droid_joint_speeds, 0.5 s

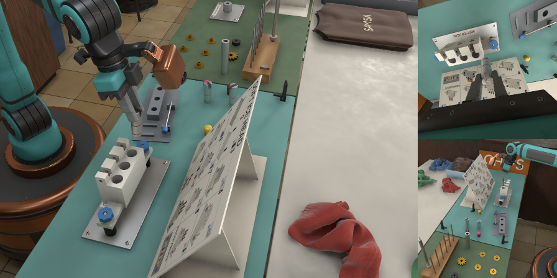R joints 21 0 93 7 74 -29, 675 -211 1023, 23 3 -97, -11 99 1, 23. Camera 1051 -754 1572, -25 67 -70, 93 36 0

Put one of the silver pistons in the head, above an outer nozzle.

[0.07, -0.01, 0.15, 0.08, -0.18, -0.08, 1.00]
